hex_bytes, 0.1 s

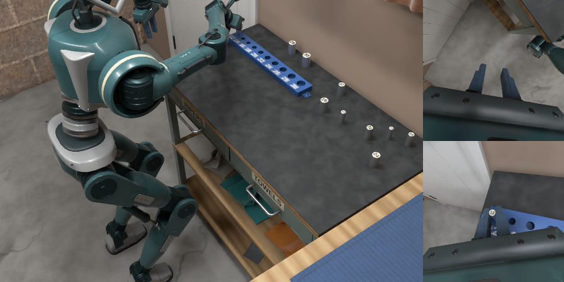R 42 1025 1653, 38 71 59, 84 1 -54, 10. L -295 1019 1635, 8 100 5, -45 8 -89, 30. Base. Camera 1884, -4 71 71, 100 6 0

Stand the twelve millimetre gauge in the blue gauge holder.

7F67FF80A800800800FFB800800800800800800BA2800800800
